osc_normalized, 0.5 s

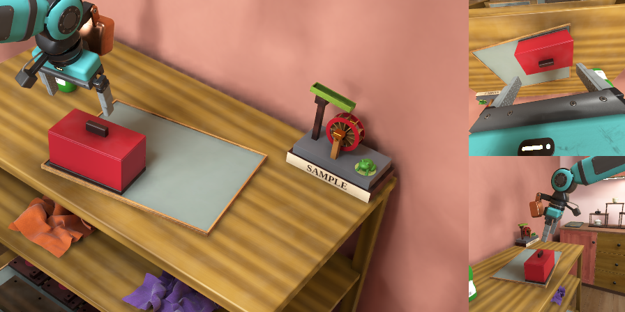R 655 2 203, 31 4 -95, -14 99 0, 110. Camera -206 -829 1032, 68 39 -62, 56 -83 9

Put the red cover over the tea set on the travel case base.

[-0.073, -0.005, 0.054, 0.000, 0.000, 0.000, -1.00]
